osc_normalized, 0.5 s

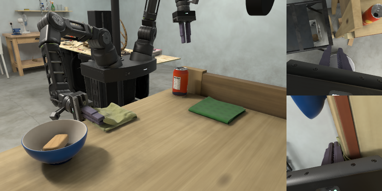R 580 -574 22, 100 0 -2, -2 9 -100, 3. L 481 45 213, 24 -9 -97, -38 -93 0, 20. Camera 1108 -916 339, -65 67 -36, 72 70 0

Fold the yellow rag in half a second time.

[-0.007, -0.003, -0.020, -0.138, -0.010, -0.001, 0.99, 0.000, 0.000, 0.000, 0.000, 0.000, 0.000, 0.64]
